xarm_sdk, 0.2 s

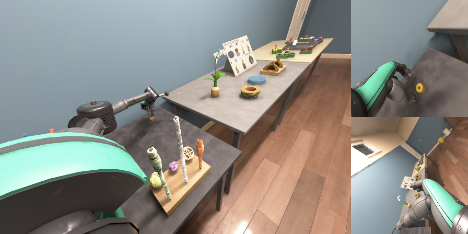R 472 -223 535, 12 99 4, 99 -12 -5, 96, tips 15 -12 123, 21 106 124, 4 106 125, -13 107 122, -28 104 102. L 461 774 68, -13 15 -98, -23 -97 -11, 46, tips 15 -16 124, 24 -78 125, 6 -77 125, -10 -40 66, -22 -39 60. Base. Head 48 28. Camera 154 68 519, 48 66 -58, 73 -67 -16
right.set_servo_cartesian([471.6, -222.7, 534.6, -51.5, -86.2, -45.4])
right.set_gripper_position(850)
right.move_thumb(15.0, -12.0, 123.1)
right.move_index(21.1, 105.6, 124.2)
right.move_middle(4.0, 106.3, 125.3)
right.move_ring(-12.5, 106.7, 121.6)
right.move_little(-28.1, 104.4, 102.2)
left.set_servo_cartesian([460.5, 773.5, 67.6, -173.4, 8.9, -12.3])
left.set_gripper_position(408)
left.move_thumb(15.0, -16.4, 123.9)
left.move_index(23.6, -77.5, 125.1)
left.move_middle(6.2, -77.4, 125.1)
left.move_ring(-9.6, -40.0, 66.2)
left.move_little(-21.5, -39.2, 60.1)
base.move(0.0, 0.0, 0.0)
head.move(48.3, 27.6)

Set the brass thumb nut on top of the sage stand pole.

right.set_servo_cartesian([471.2, -222.6, 534.9, -51.1, -86.3, -45.8])
left.set_servo_cartesian([460.2, 772.8, 62.8, -173.5, 8.9, -12.4])
left.set_gripper_position(407)
left.move_thumb(15.1, -16.2, 123.9)
left.move_index(23.6, -77.7, 125.1)
left.move_middle(6.2, -77.5, 125.0)
left.move_little(-21.4, -39.2, 60.2)
base.move(-0.1, 0.0, 0.0)
head.move(48.2, 27.5)
